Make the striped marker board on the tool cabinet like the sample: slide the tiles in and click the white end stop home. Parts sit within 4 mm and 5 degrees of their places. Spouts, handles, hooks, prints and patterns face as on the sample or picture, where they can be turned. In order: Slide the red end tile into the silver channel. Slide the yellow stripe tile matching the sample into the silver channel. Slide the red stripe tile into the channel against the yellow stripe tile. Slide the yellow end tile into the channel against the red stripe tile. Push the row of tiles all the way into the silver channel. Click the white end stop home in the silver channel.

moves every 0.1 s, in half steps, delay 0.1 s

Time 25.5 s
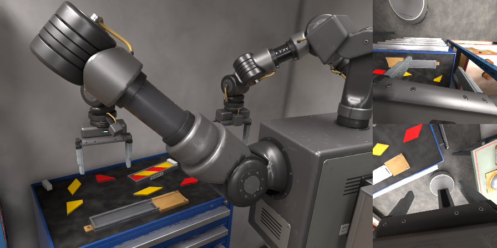C520 R541612508500600500593500536110e600515493 L448602438501600500407500463110e454514378

hold
B501500496
B503500485
B507500468
R503502505 L502500507 B510500453
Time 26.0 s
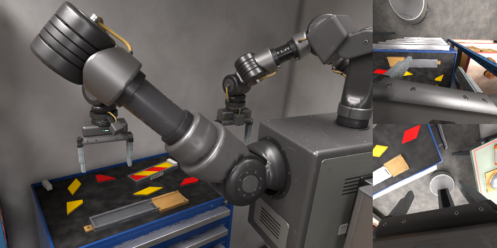C520 R544612510500600500595500533110e603515493 L449602444501600500406501467110e453514385

R506502508 B513499441
L505500510 B515499433
R505500504 B516499426
B516499425
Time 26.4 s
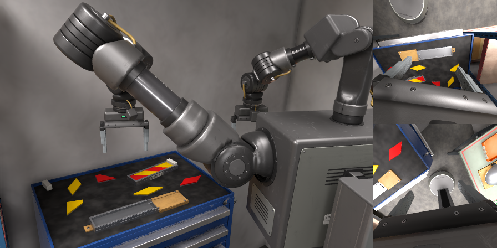C520 R566612524500600500599500514110e620515496 L459603478501600500401501485110e452514417

L503498499 B516499427
B515499434
B512499443
L499500497 B510499455
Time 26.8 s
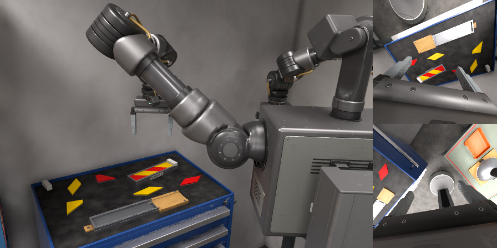C520 R587612532500600500600500497110e633515495 L474602505500600499400500503110e456514444

R497498495 B507500470
L496498492 B503500486
R493498496 L494498492
hold
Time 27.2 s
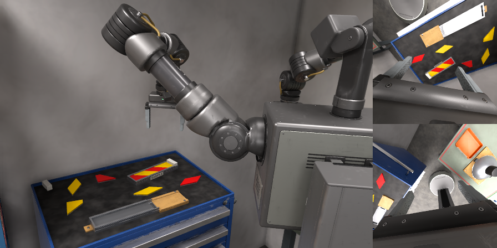C520 R597613534500600500599500489110e642515493 L482602516500600499401500511110e460514459

L497500497
R502500501
hold
hold
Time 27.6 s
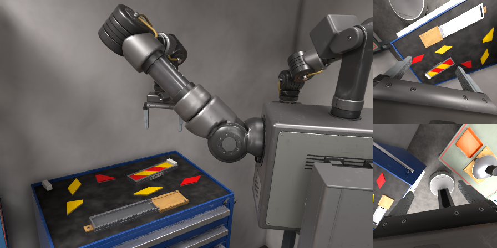C520 R596612534500600500599500489110e641515493 L481602515501600500401501510110e459514459

hold
hold
hold
hold
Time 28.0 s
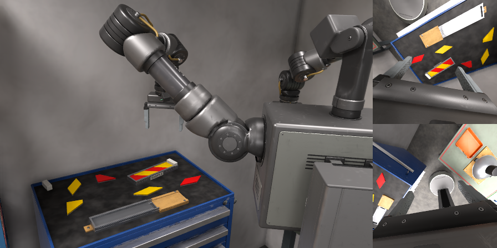C520 R596612533500600500599500489110e641515493 L481602515500600500401501510110e459514459

hold
R502506501 L502504501
R500516500e500516500 L500514500e500516500
R501528498e500530500 L501530498e500530500
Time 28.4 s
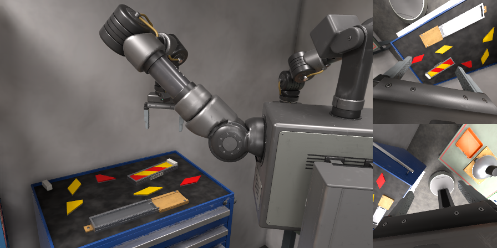C520 R596613534500600500599500489110e641516493 L481603515500600500401500511110e459515459

R500542500e500542500 L500544500e500544500
R500552500e499548502 L500552500e497548501
R500558500e499552504 L500556500e497552503
R500552500e499550502 L500550500e499548502
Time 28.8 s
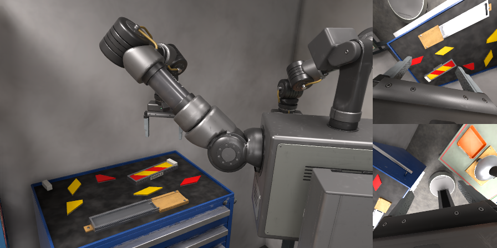C520 R596622534500600500599500489110e641522494 L481612515501600500401501511110e459521459

R500544500e500546500 L500544500e500546500
R501544498e500546500 L501544498e500546500
R501546498e500546500 L503546499e500546500
R502546501e500546500 L502546501e500546500
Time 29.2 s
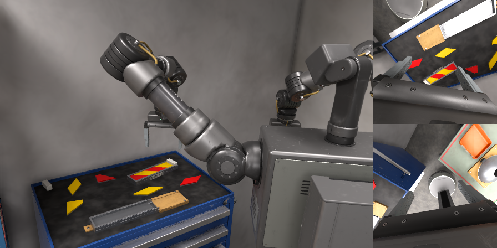C520 R596632533500600500599500489110e641534494 L481623515501600500401501510110e459533460

R502546501e500546500 L500546500e500546500
R500544500e500546500 L500544500e500546500
R501546498e500546500 L500546500e500546500
R500544500e500546500 L500544500e500544500
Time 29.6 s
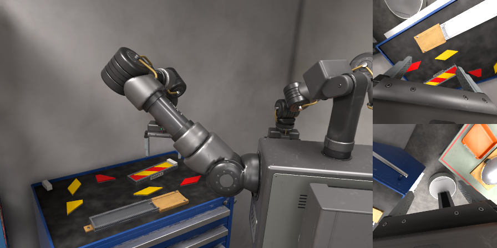C520 R596641534500600500599500489110e641543494 L481632515500600500401501511110e459542460

R500544500e500544500 L501542498e501544498
R500542500e500544500 L500542500e501542498
R500540500e501542498 L500538500e503542499
R501530498e502538494 L500530500e506538496
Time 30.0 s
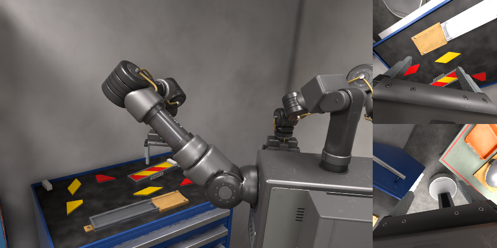C520 R596650534500600500599500489110e641552494 L481640515500600500401500510110e459551459

R500518500e500524494 L503518499e504526495
hold
hold
hold
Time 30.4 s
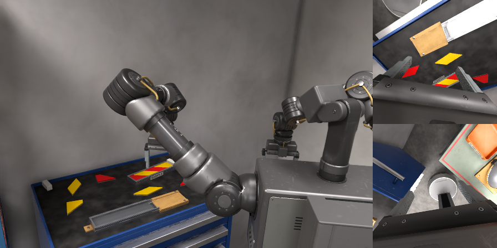C520 R596652534500600500599500489110e641555493 L481642515500600500401500510110e460554459

hold
hold
L492504504500502500500
L481506506500508500461
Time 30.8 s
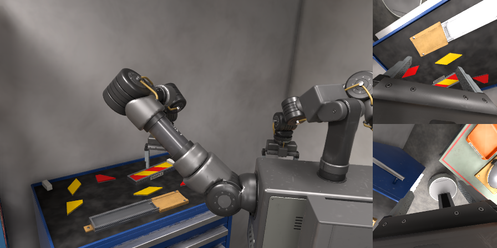C520 R596652534500600500599500489110e641555493 L481642515500600500401501511110e459554459

L456514517500520500500
L429524529500530500500
L404534542500540500500
L387540549499548502500
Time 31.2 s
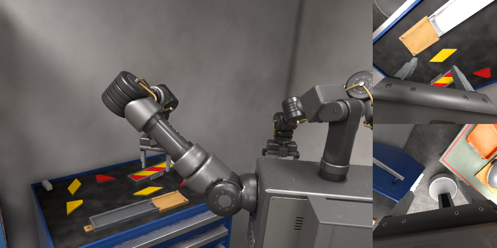C520 R596652534500600500599500489110e641555493 L471646519501600500403501525077e458556460

L382540551501552503500
L382540551501552503500
R503500499 L382540549501552503500
L380540551501552503500
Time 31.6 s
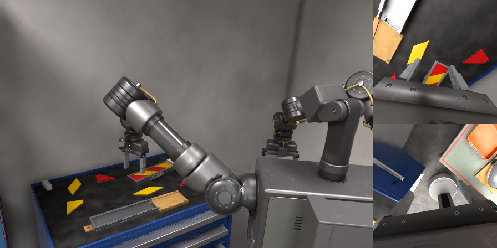C520 R596652534500600500599500489110e641555493 L446655531501600499420501560071e457563472

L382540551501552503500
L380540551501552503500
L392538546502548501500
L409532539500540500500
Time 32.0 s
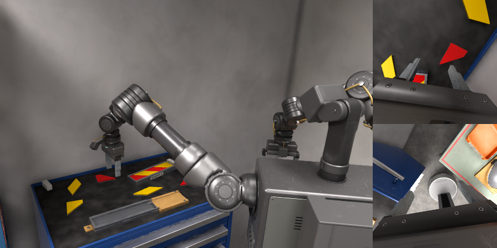C520 R596652534500600500599500489110e641555493 L426661539500600500441501581071e459570483

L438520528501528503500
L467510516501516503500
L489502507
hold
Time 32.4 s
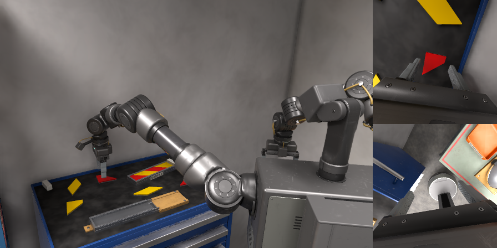C520 R596652534500600500599500489110e641555493 L414665544500600500456500590071e461581493

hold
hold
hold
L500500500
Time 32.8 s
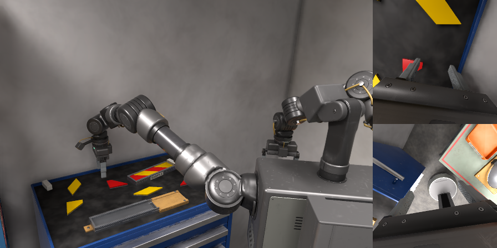C520 R596652534500600500599500489110e641555493 L414665544500600500456500590071e461581494

hold
L503496499
L508492496
L519488487
L535484476
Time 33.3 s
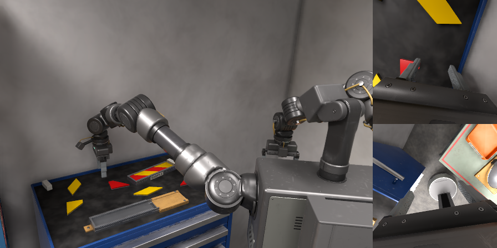C520 R596652534500600500599500489110e641555493 L416664543500600500456500590071e461579492

L547490467500498500500
L552500465
L542514470
L528520480
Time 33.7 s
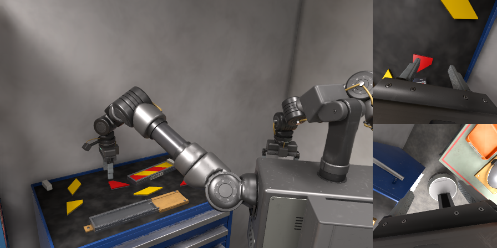C520 R596652533500600500599500489110e641555493 L425664537500600500456500590071e458572483

L514518490
L507510498
hold
hold
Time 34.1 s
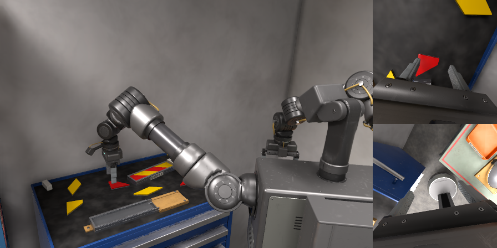C520 R596652534500600500599500489110e641555493 L427667536500600500455500590071e457572482

hold
hold
L506502496
L511504491e499490489
L518508485500498500500
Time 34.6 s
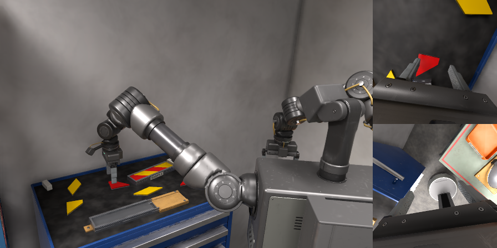C520 R596652534500600500599500489110e641555493 L427667535500600500456500590071e457572482

L520512485
L516518489
L508522494
L503520497
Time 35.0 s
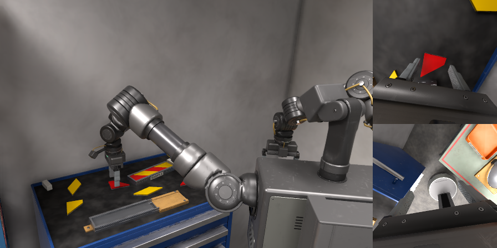C520 R596652534500600500599500489110e641555493 L431670533500600500455500589071e456571479

L501516498
L500508500
hold
L502500501
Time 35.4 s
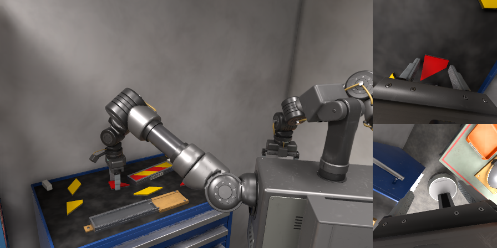C520 R596652534500600500599500489110e641555493 L431672533500600500455500589071e455573480

hold
L500500500500500500481
hold
hold
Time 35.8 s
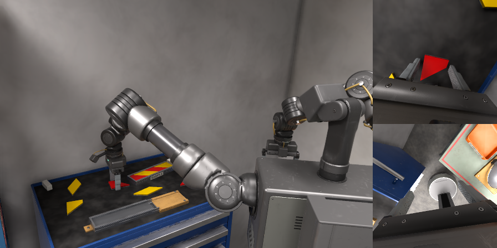C520 R596652534500600500599500489110e641555493 L431673533500600500455500589071e455573480

hold
hold
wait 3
L501490498
L503478499
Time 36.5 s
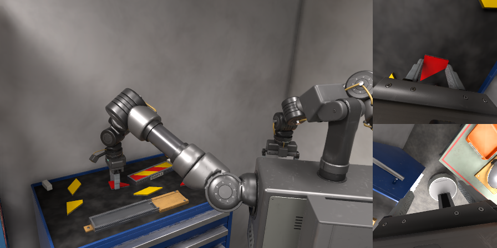C520 R596652534500600500599500489110e641555493 L431672533500600500455500589055e455572480

L503462499
L508454496
L521454486500498500500
L543462472
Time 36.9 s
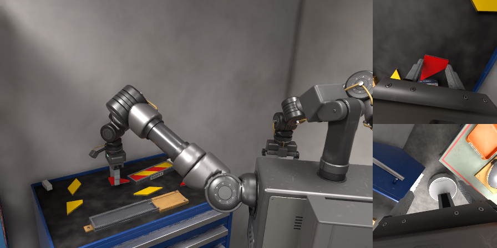C520 R596652534500600500599500489110e641555493 L431665532500600500455500589055e457568477

L570476454500496500500
L590488439500494500500
L602496433500494500500e490476434
L606498430499494497500e494478441
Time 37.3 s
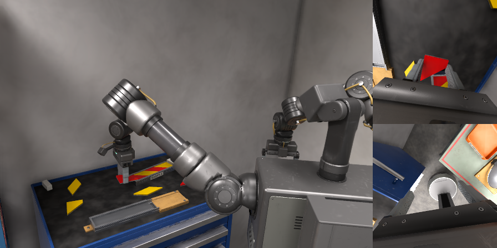C520 R596652534500600500599500489110e641555493 L443661525499600500452499588055e456563468

L610500429499494497500e497480451
L607502430499492497500
L604508433498492499500
L597512437498494499500
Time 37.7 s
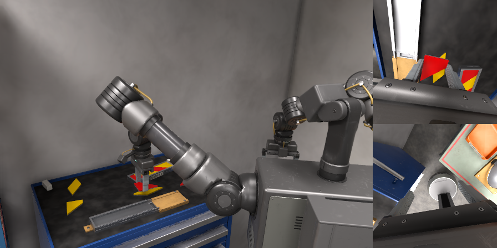C520 R596652534500600500599500489110e641555493 L464661511500600500449499586055e455559457

L578520450499496497500
L553524467501496498500
L527524484
L511518493
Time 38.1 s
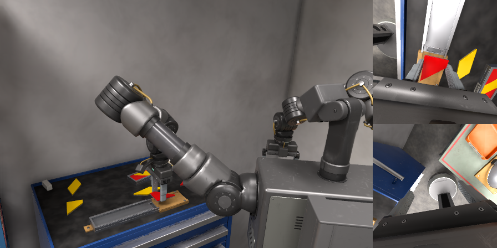C520 R596652534500600500599500489110e641555493 L479665501500600500446500584055e454559456

L503510499
hold
hold
hold
